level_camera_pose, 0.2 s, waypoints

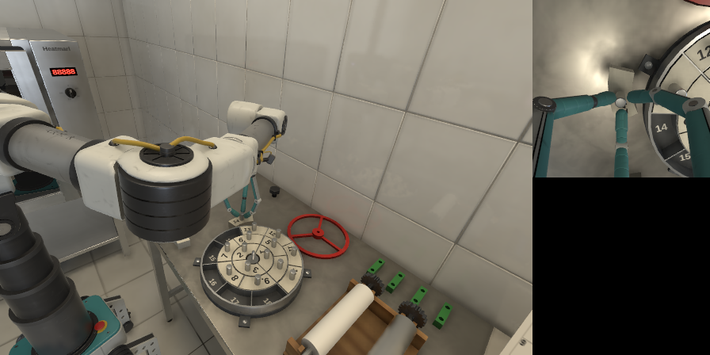R -39 490 609, 0 100 0, -12 0 -99, 16, tips 0 -14 200, 13 7 200, -12 7 200. Base. Camera 543, 4 51 86, 100 -7 0
R490623402500600500488500401016t500500500i500500500m500500500 B500500500

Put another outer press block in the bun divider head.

R490625402500600500487500401000t500508498i491495497m509495498
